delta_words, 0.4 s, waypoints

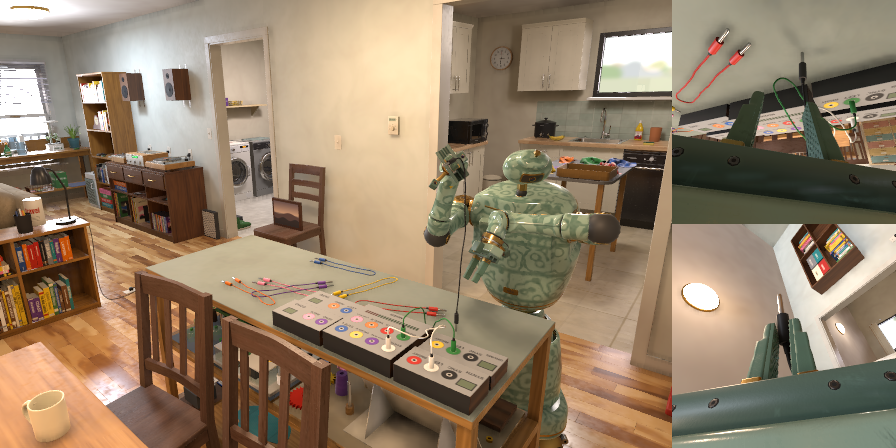R 320 204 1286, -27 -22 -94, 52 79 -33, 13. L 428 601 1387, -52 81 -28, 25 -17 -95, 42. Base. Camera 758, -1 28 96, 100 3 0

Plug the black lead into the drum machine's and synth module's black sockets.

R right 0 close 13 L left 10 down 40 near 33 tipnear 15 cw 22 tipleft 1 B500500500
